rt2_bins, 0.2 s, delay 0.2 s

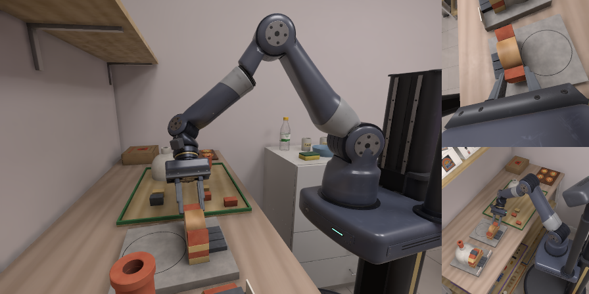R 531 -7 79, 3 62 -78, 100 -5 0, 39. Base. Camera 592 465 335, -27 -94 -22, -96 28 -1

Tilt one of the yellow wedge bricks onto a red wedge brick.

0 128 128 128 128 128 128 135 128 128 128
